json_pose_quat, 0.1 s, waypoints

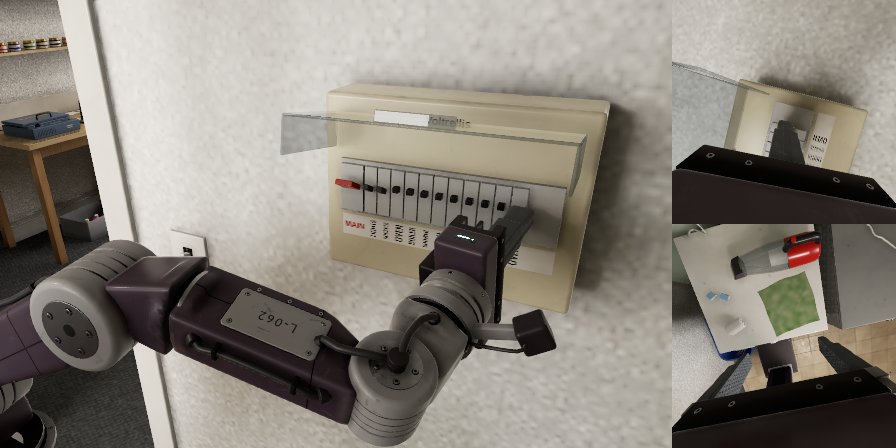R 491 -187 1277, 0 0 -100, 0 -100 0, 110. L 595 517 1478, 18 97 17, 3 17 -98, 0. Camera 658 -21 1705, -43 81 -41, 89 46 -1
{"right": {"position": [0.491, -0.187, 1.277], "rotation": [0.001, 1.000, 0.000, -0.001], "gripper": 0.110}, "left": {"position": [0.595, 0.517, 1.478], "rotation": [0.763, -0.640, 0.058, -0.069], "gripper": 0.000}}

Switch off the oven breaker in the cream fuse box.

{"right": {"position": [0.490, -0.187, 1.277], "rotation": [0.000, 1.000, 0.000, 0.000]}, "left": {"position": [0.593, 0.502, 1.480], "rotation": [0.766, -0.639, 0.046, -0.055]}}
